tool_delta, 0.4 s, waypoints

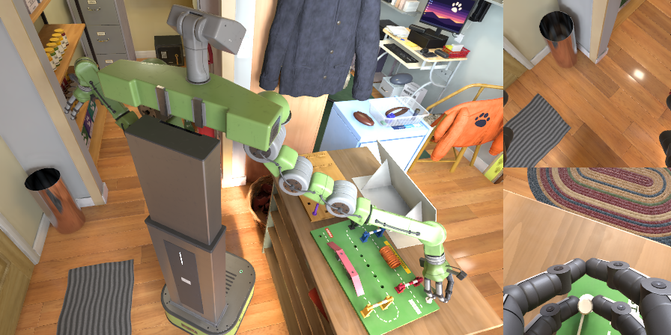R 721 996 415, 34 82 -47, -81 0 -59, 0, tips 18 -7 146, 18 6 146, -18 10 147, -18 -13 147. L -697 778 1127, -41 87 28, 56 0 83, 126, tips 18 74 147, 18 -74 147, -18 -74 147, -18 74 147. Base. Camera 1093, 4 70 71, 100 -6 0

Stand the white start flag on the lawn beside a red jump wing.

R499500501500500500515t500491501i500511501m500506500r500496500 L500500499500500500500 B500500500
